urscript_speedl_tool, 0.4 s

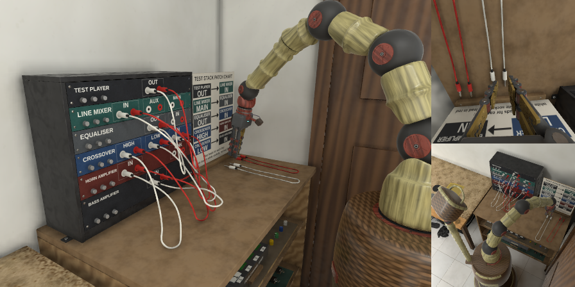R 89 378 1239, -17 98 11, -57 0 -82, 25. Base. Camera 461, 0 27 96, 100 0 0

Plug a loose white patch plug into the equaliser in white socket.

speedl(in_tool([0.021, 0.010, 0.055, 0.01, 0.02, -0.02]), a=5)
rq_move(208)
set_base([0.000, 0.000, 0.000])
